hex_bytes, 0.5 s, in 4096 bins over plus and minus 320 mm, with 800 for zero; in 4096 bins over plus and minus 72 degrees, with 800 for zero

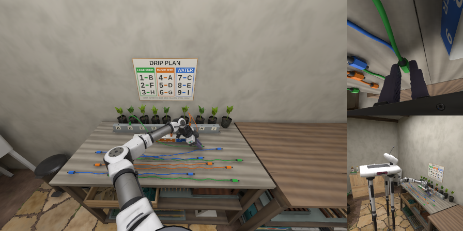R 174 597 522, 64 77 -7, 11 0 99, 15. Base. Head 0 34. Camera 1435, 0 56 83, 100 0 0

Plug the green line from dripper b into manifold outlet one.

7DE7FE7BE800800800FFF800800800800800
